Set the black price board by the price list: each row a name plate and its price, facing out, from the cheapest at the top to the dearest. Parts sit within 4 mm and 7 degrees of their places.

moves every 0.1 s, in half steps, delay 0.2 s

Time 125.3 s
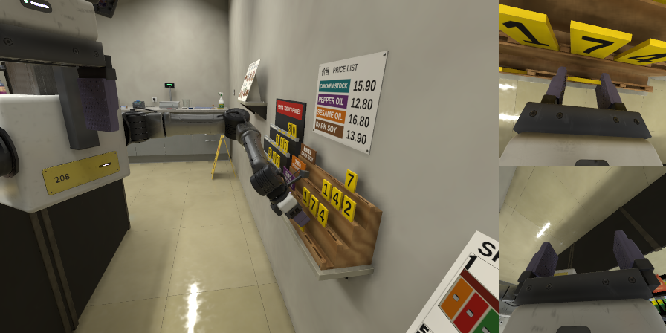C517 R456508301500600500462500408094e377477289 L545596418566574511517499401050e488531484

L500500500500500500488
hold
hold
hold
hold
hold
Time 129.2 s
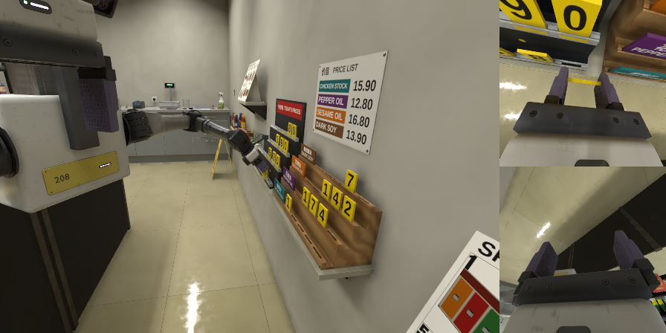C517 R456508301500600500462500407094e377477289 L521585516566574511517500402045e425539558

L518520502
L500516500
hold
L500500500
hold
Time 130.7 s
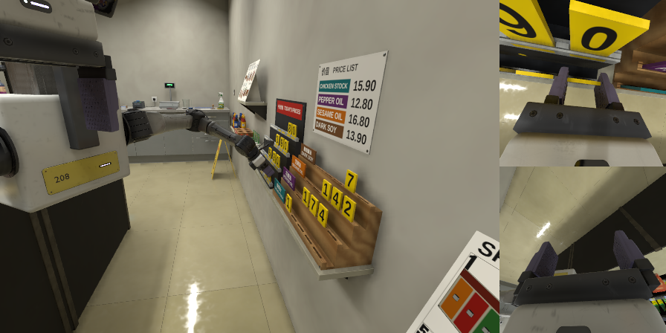C517 R456508301500600500462500408094e377477289 L527595519566574511517499402045e431537556

hold
L500500500500500500510
L500500500500500500505
hold
hold
hold
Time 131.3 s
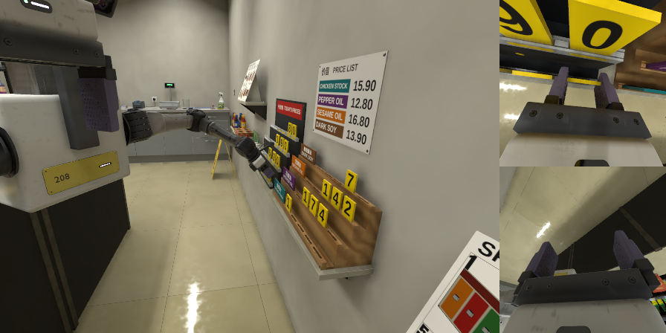C517 R456508301500600500462500407094e377477289 L527595519566574511517499401050e431537556

L500500500
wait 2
L486484497
L471466492
L468452472
L476450449
L503460422
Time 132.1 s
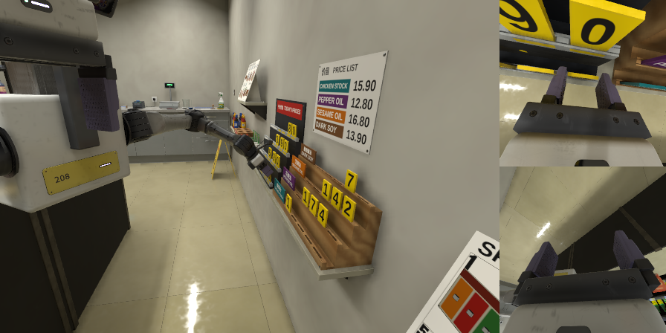C517 R456508301500600500462500407094e377477289 L523590517566574511517499402050e427538557

L523474404
L533478396
L533480396
L532482398
L532480398e588464433
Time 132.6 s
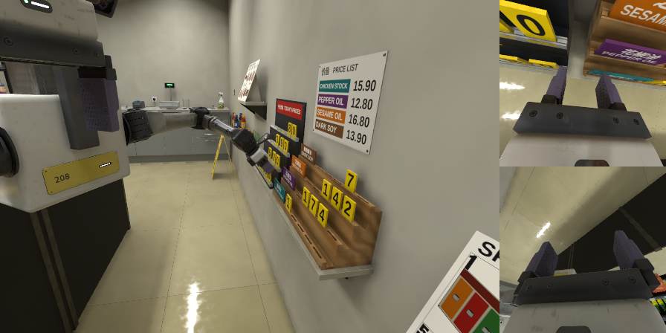C517 R456508301500600500462500408094e377477289 L526581494566574511517499401050e446531548

L534478397e585462425
L534478397e577462422
L531480396
L531480396
L532482398
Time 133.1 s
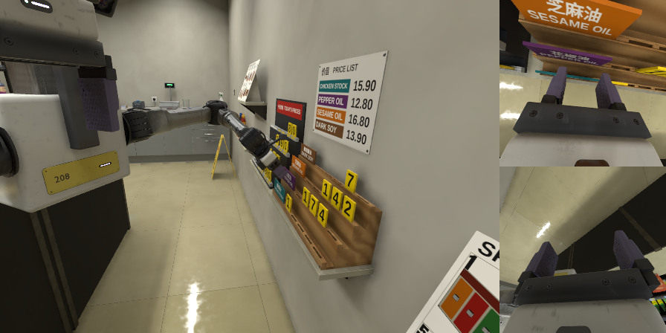C517 R456509301500600500462500408094e377477289 L536576466566574511517499402050e468522528

L532480398
L532480398e548478405
L532480398
L533478396
L531480396
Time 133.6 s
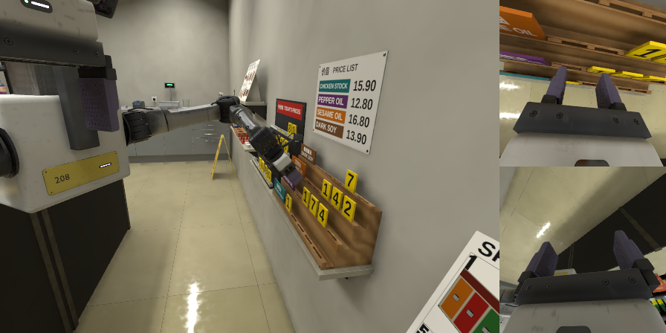C517 R456508301500600500462500407094e377477289 L544571439566574511517500402050e482517503

L532480398
L532480398e518492395
L532480398e512492391
L532478398
L530484410
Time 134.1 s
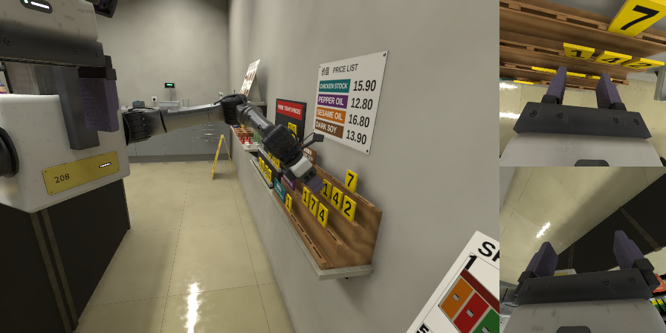C517 R456508301500600500462500407094e377477289 L553565411566574511517500402050e488516475

L527492426
L526500450
L523508470
L515508488
hold
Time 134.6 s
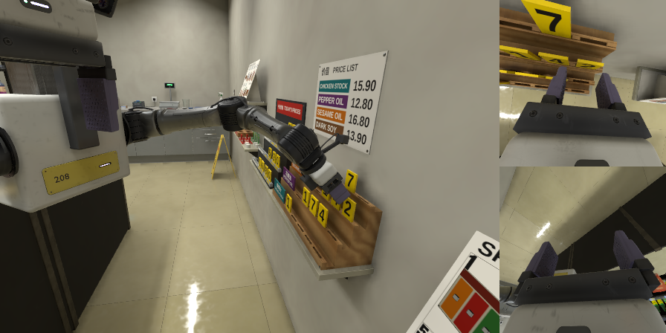C517 R456508301500600500462500408094e377477289 L561563391566575511517499402050e487519453

L503500501
hold
hold
hold
L512514504503500501500
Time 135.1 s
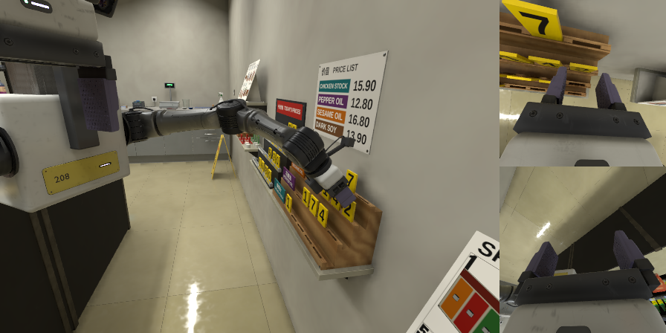C517 R456508301500600500462500407094e377477289 L562564390566574511517499401050e487520453

L524526506
L523528504
L518522504
L514516503
L509508501
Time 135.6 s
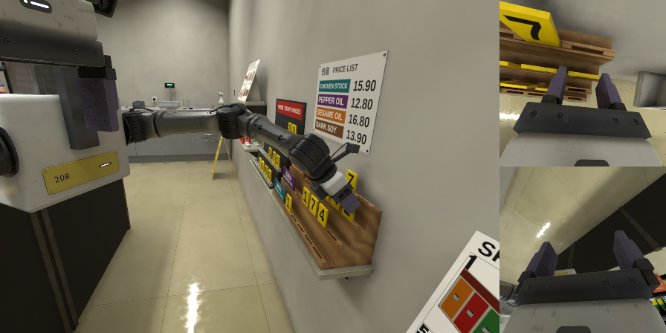C517 R456508301500600500462500408094e377477289 L567569391566575512517501401050e487524450

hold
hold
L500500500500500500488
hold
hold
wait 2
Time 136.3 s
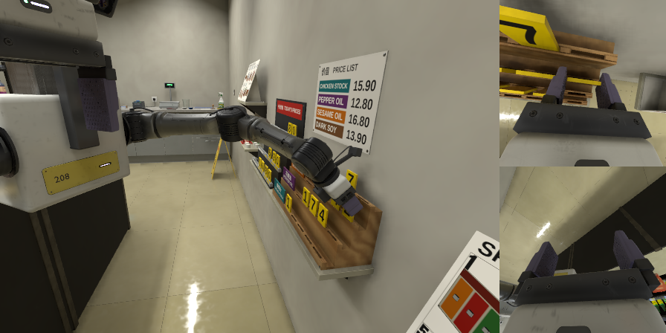C517 R456508301500600500462500407094e377477289 L568570391566574512517501402050e487525449

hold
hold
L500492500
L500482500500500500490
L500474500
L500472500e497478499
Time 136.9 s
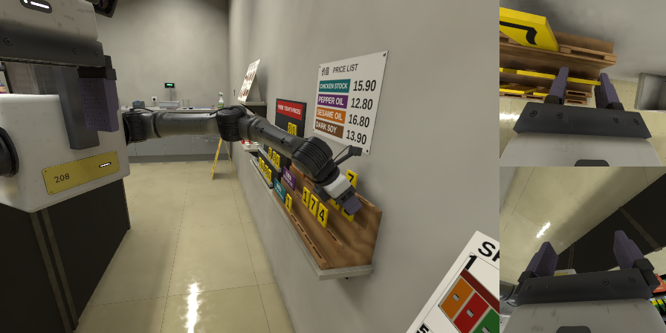C517 R456508301500600500462500407094e377477289 L568568391566574512517501401045e487524449

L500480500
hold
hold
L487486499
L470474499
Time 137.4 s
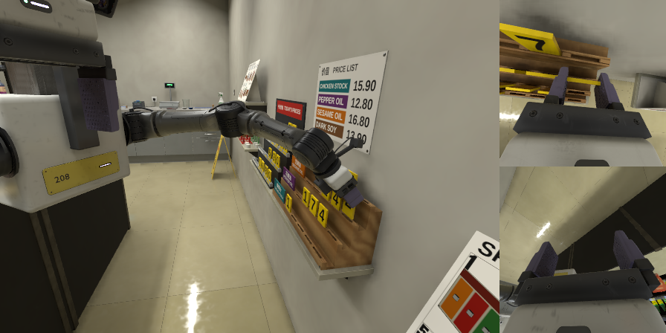C517 R456508301500600500462500407094e377477289 L568564391566575512517501401045e487521449

L453472516
L445478540
L457480572
L475482597e498474608
L484482611e490474615
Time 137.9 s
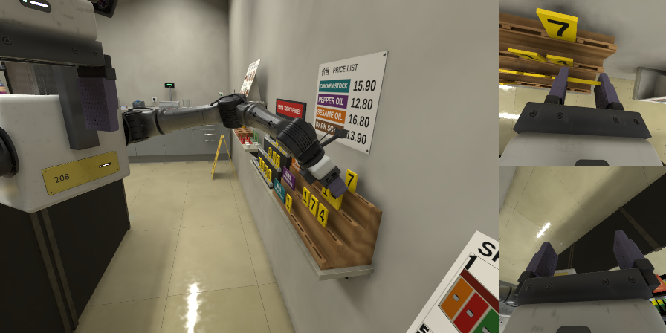C517 R456508301500600500462500407094e377477289 L557558398566574512517500401045e488514465

L485480613
L485482613
L486484610
L488482609500500500500e468496602
L486482610e464498597
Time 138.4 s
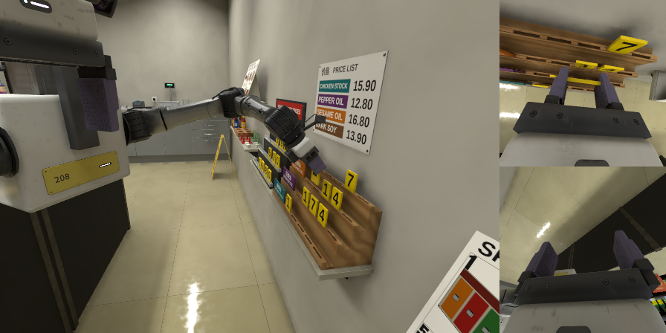C517 R456508301500600500462500407094e377477289 L552553428566574512517500401045e483511494

L486482610e459502595
L485482608e457508589
L485484608e451512587
L485482608e449516581
L488482609e446522578
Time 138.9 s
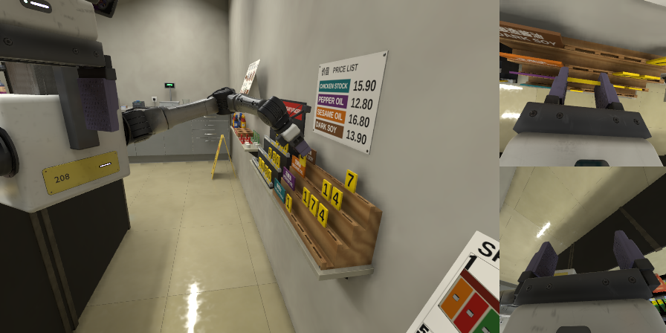C517 R456508301500600500462500407094e377477289 L548548458566574511517500401045e472512520

L488480609e444522572
L487480607e442522567
L489476607
L491472606
L495466605
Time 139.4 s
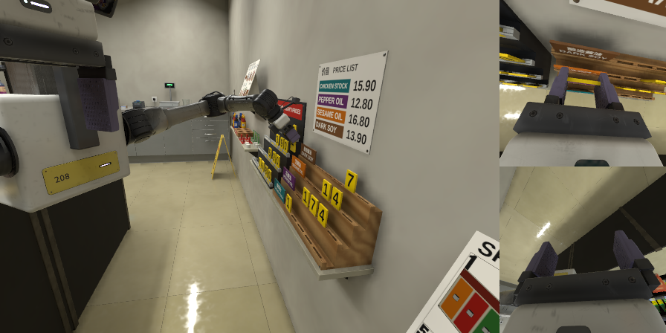C517 R456508301500600500462500408094e377477289 L545542487566574511517500401045e457518539

L499464599
L502462589
L502466572
L502474555
L501486530
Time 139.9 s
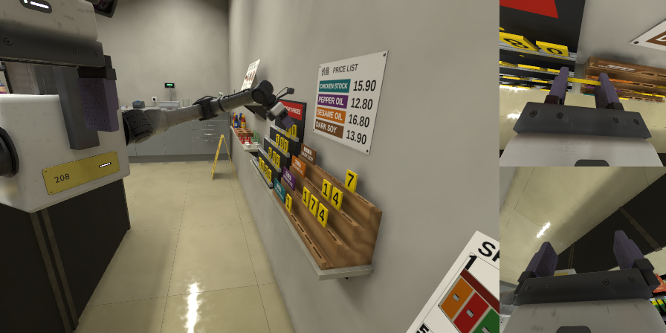C517 R456508301500600500462500408094e377477289 L544533512566574511517500401045e447523547

hold
hold
hold
L500500500
B499501500
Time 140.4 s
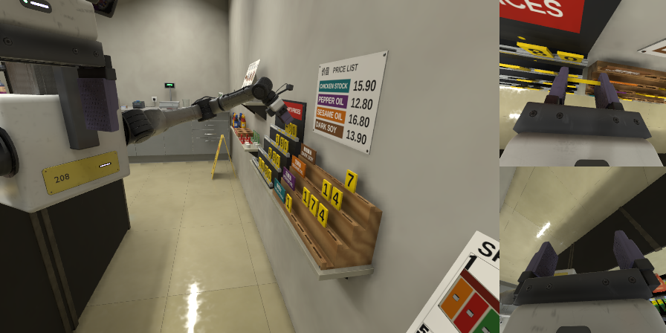C517 R456508301500600500462500408094e377477289 L544531516566574512517500401045e446523548

B495507500
B489518500
B481531500
B474541500
B470547500
B469549500
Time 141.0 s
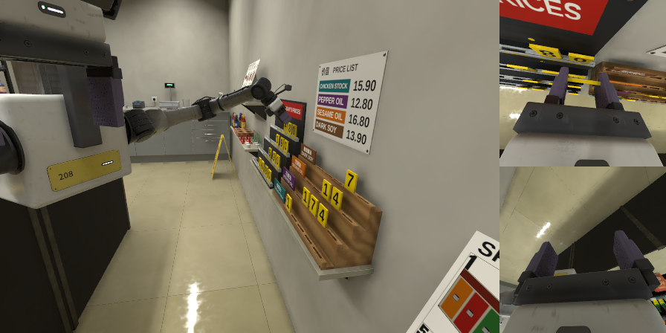C517 R454508311500600500462500408094e374477303 L543531526566574512517500401045e444523561

B471547500
B475541500
B480531500
B488519500
hold
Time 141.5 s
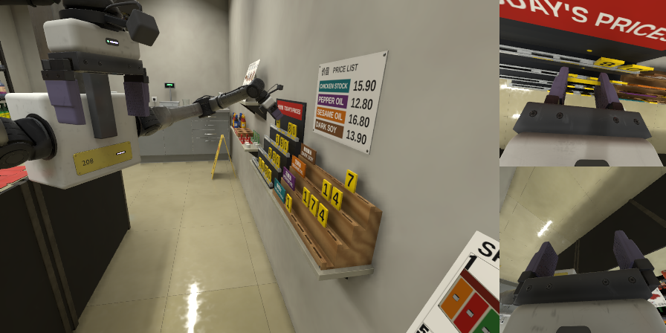C517 R449509341500600500462500407094e369477330 L537531556566574512517500401045e439523588

hold
hold
hold
hold
hold
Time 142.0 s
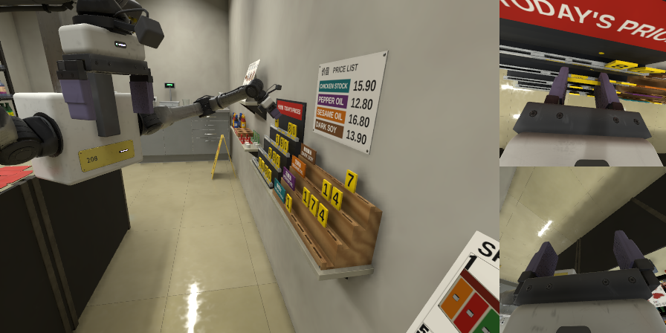C517 R449508343500600500462500408094e369477331 L537531558566574511517500401045e439523590

hold
hold
hold
hold
L522500502
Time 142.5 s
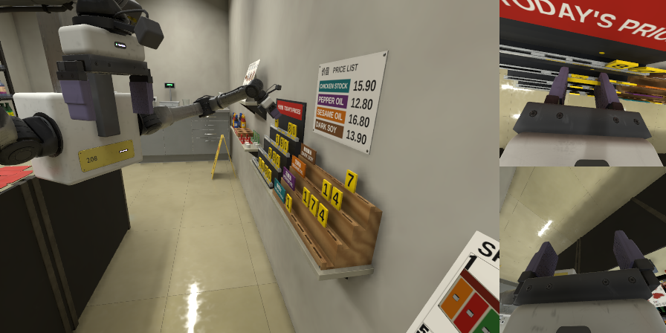C517 R449508344500600500462500407094e369477332 L537531558566574512517500401045e439523590

L544500505
L553502506
L549508505
L529516504
L510518503
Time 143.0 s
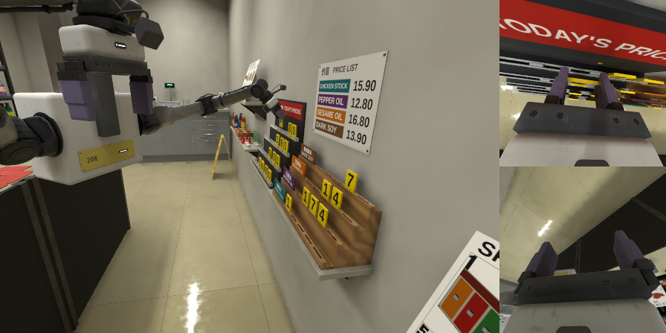C517 R449508344500600500462500407094e369477332 L546532559566575512517500401045e445520586

L500512500
L500504500
hold
hold
L500500500
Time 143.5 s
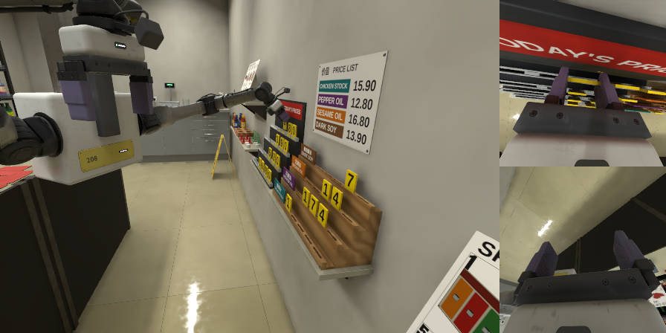C517 R449508344500600500462500407094e369477332 L548535560566574512517500401045e445521585

hold
hold
L500508500
L497516499498500501500
L497522499
L500522500
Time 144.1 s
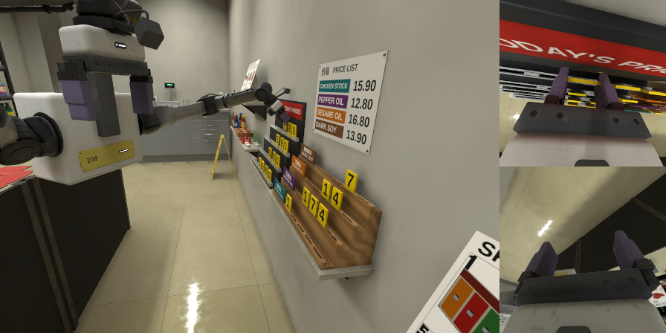C517 R449508344500600500462500407094e369477332 L548536560566575511517500401045e445521586

L501520502
L500516500
L500510500
hold
hold
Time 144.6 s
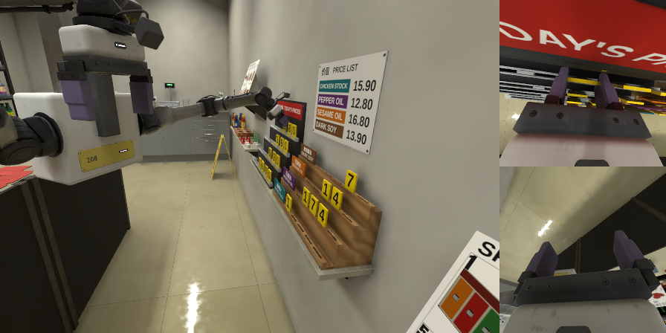C517 R449508344500600500462500407094e369477332 L548541560566575511517500401045e444523586

L500500500500500500510
L500500500500500500505
hold
hold
hold
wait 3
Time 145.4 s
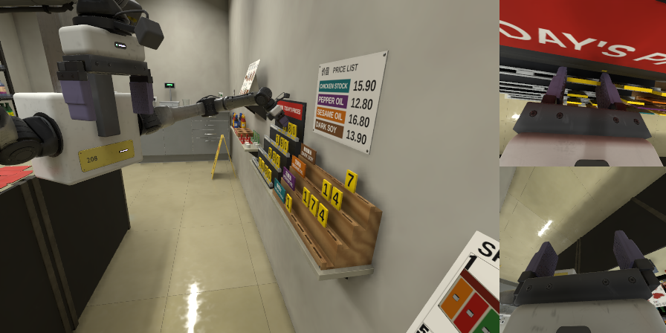C517 R449508344500600500462500407094e369477332 L548541560566575511517500401050e444523586

L487484499
L471468492
L463462471
L464466450
L479488422e516480485
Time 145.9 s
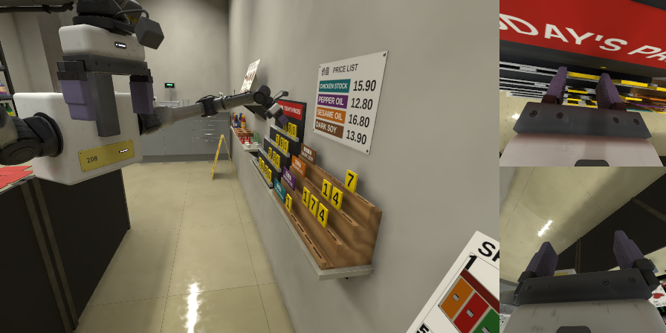C517 R449508344500600500462500407094e369477332 L544536558566575511517499401050e443523588

L496508403
L503518394
L504522396
L504522396
L504520396
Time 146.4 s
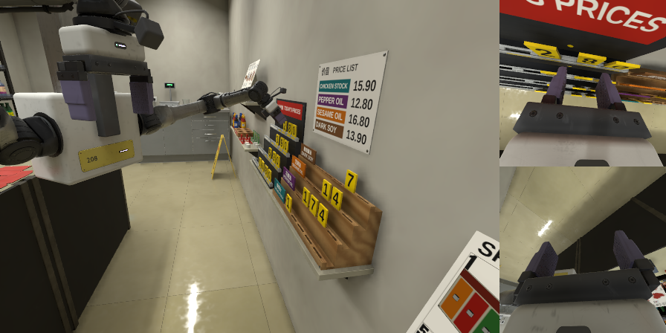C517 R449508344500600500462500407094e369477332 L541536535566575511517500401050e451518580

L504520398e545476444
L504520398e544476441
L504520396e546480434
L506522397
L510522396
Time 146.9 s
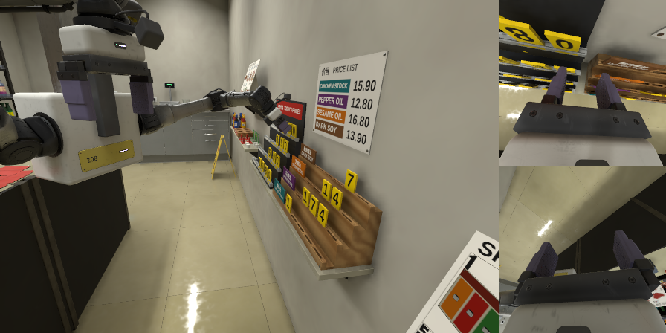C517 R449508344500600500462500407094e369477332 L542542507566575511517500401050e463512565

L512520397
L513522399e538492415
L513522399
L515522398
L516524400
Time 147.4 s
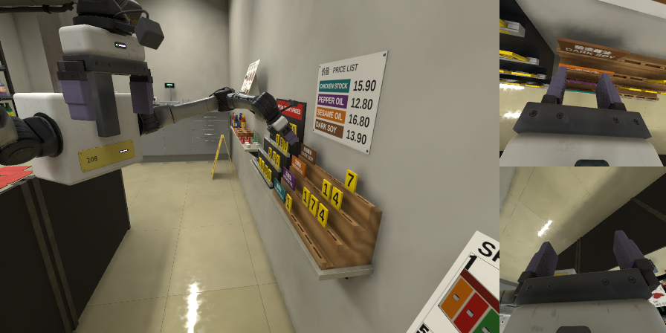C517 R449508344500600500462500407094e369477332 L545548479566575511517500401050e474510542

L517522397e523506402
L517522397e516504400
L515522398
L516522400
R500500500 L516522400
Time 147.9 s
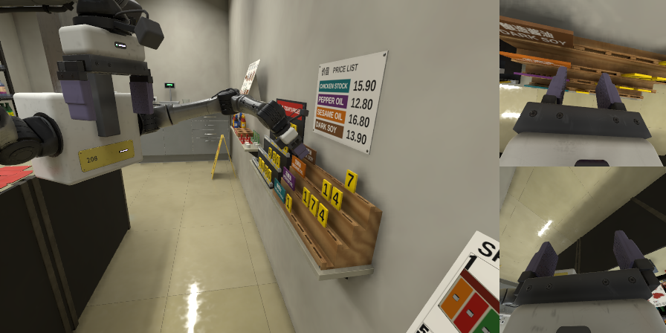C517 R449508344500600500462500407094e369477332 L550554452565575511517500401050e480513515

L516522402
L517524410
L517522425
L518522451
L518520474
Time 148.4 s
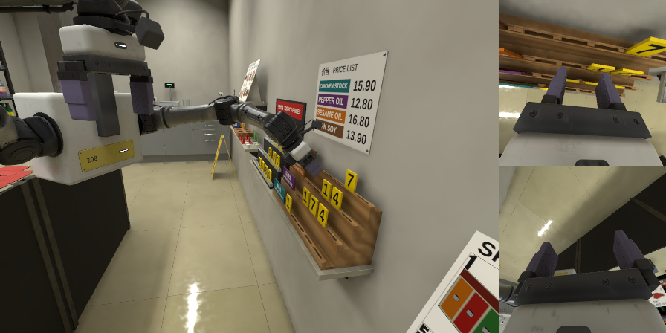C517 R449508344500600500462500407094e369477332 L554560426565575511517500401050e478521486

L514512492
hold
L500500500
hold
hold
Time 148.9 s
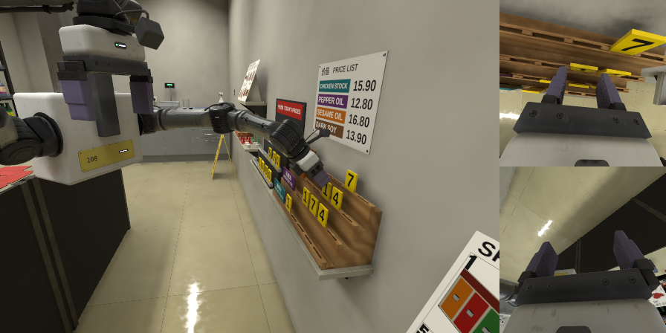C517 R449508344500600500462500407094e369477332 L557563420566575511517500401050e476524480

hold
L513514501502500499500
L525526503
L523530504
L518522504
L514516503
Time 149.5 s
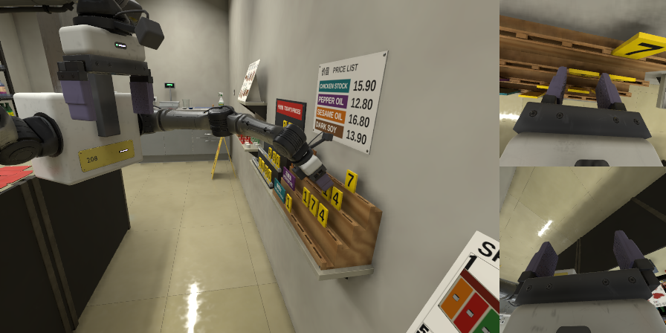C517 R449508344500600500462500407094e369477332 L561568421566574512517500401050e475528476

L509508501
hold
hold
hold
L501500502499500498489
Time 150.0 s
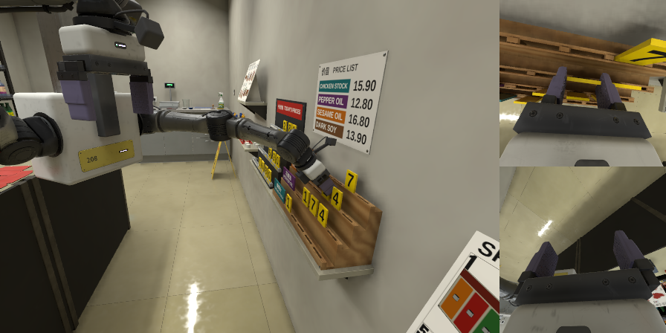C517 R449508344500600500462500407094e369477332 L563570421566574512517500401050e474531473

hold
L500500500500500500500
hold
hold
hold
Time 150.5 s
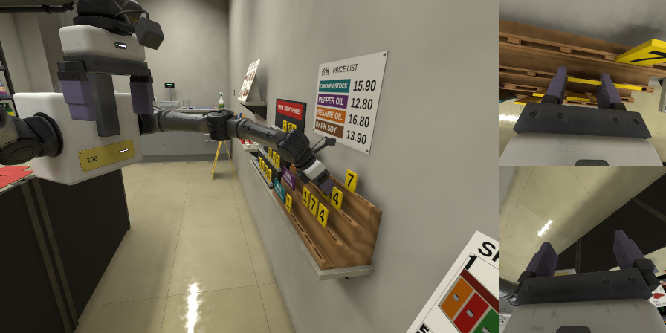C517 R449508344500600500462500407094e369477332 L563570421566574511517500401046e474530474

L501496502
L501488502
L500478500500500500490
L500470500
L500474500
hold
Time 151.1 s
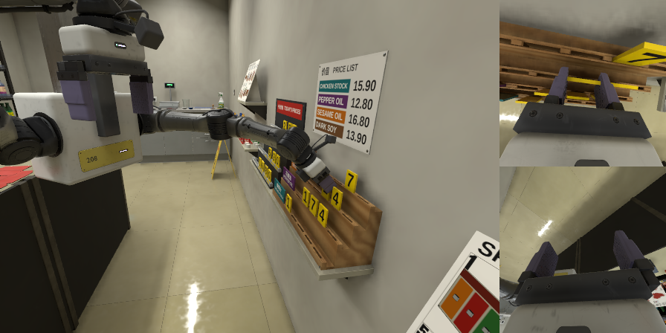C517 R449508344500600500462500407094e369477332 L563567421566574511517500401045e474528474

L500498500
hold
hold
L486488497e505478513
L469476497e512466536
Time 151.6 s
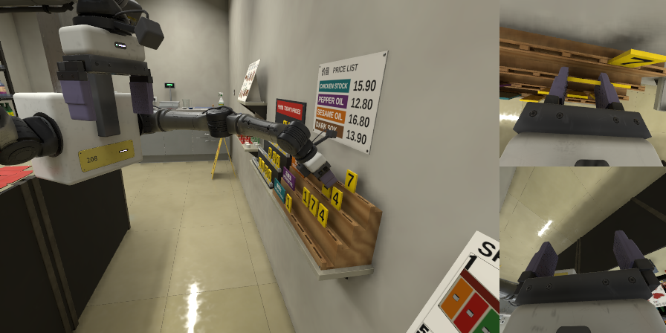C517 R449508344500600500462500407094e369477332 L563564421566574511517500401045e474528474

L454472513e520456565
L446476538e524456591
L454478571
L470480595
L483480607
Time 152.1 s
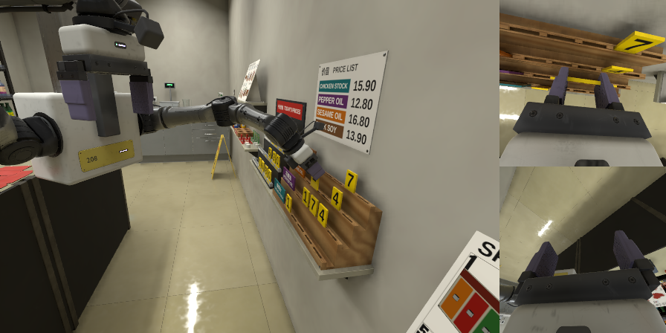C517 R449508344500600500462500407094e369477332 L551558428567574511517500401045e479517493

L485480608
L485480608e493480612
L485480608e486478606
L487480607
L487480607
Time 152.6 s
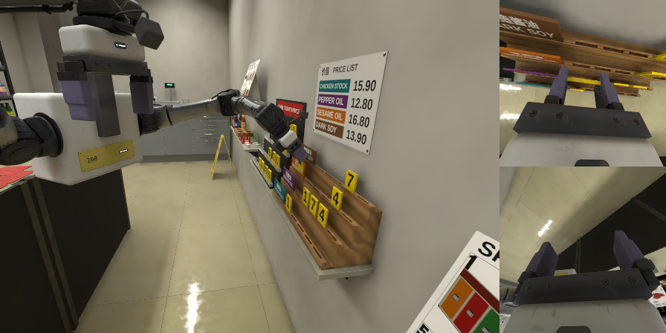C517 R449508344500600500462500407094e369477332 L547553457566574511517500401045e479511524

L485480608
L485482606
L486482606e462498591
L488480605e458500586
L489480607e455506583
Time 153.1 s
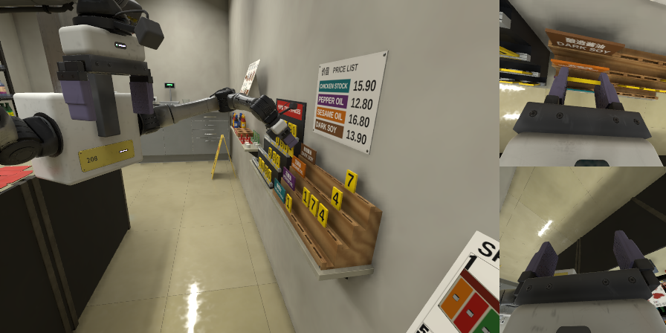C517 R449508344500600500462500407094e369477332 L542547489566574511517500401045e471511551

L489482607
L491480606
L493480605
L493480605
L493480605
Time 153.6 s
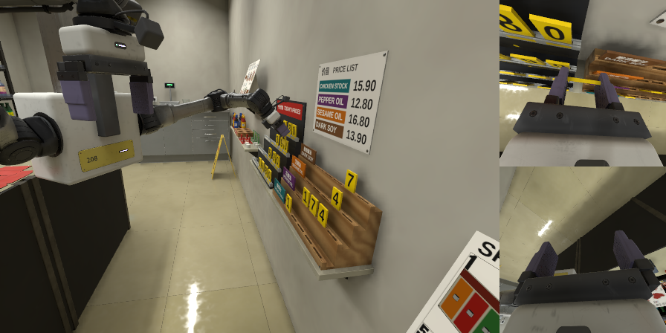C517 R449508344500600500462500407094e369477332 L540542515566574511517500401045e458515572

L491480606
L492480608
L493482607
L493480605
L493480605
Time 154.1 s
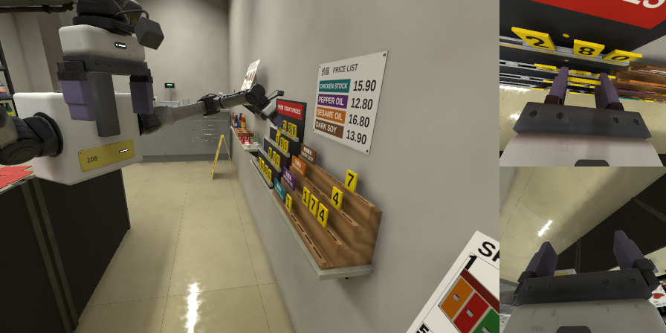C517 R449508344500600500462500407094e369477332 L538537544566574511517500401045e444522587

L495480605
L505482603
L519484595
L537492565
L550502530e527480481
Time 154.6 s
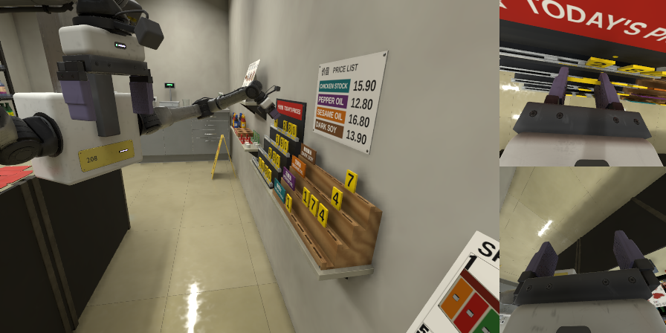C517 R449508344500600500462500407094e369477332 L538532571566574511517500401045e436526592

L537514507e520482486
L517518500
L504516499
hold
hold
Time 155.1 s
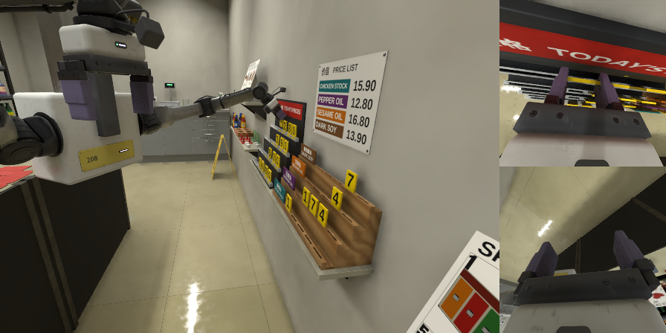C517 R449508344500600500462500407094e369477332 L545535576566574511517500401045e439524590

hold
hold
L497510499
L497518499
L500522500
